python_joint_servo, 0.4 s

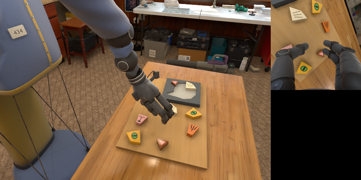R joints 127 19 -144 122 -34 -16 -145, 764 -90 878, 47 11 -88, 74 -58 32, 46, tips 0 -35 177, 15 33 178, -15 33 178. Torso joints 608. Base. Camera 832 -646 1393, -24 78 -58, 96 29 0
arm.servo_j([2.220, 0.340, -2.512, 2.128, -0.598, -0.285, -2.534])
arm.gripper.move(0.046)
arm.move_thumb(0.000, -0.035, 0.177)
arm.move_index(0.015, 0.033, 0.178)
arm.move_middle(-0.015, 0.033, 0.178)
torso.move(0.608)
base.move(0.000, 0.000, 0.000)

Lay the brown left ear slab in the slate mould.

arm.servo_j([2.152, 0.507, -2.450, 2.142, -0.728, -0.335, -2.606])
arm.move_index(0.015, 0.034, 0.178)
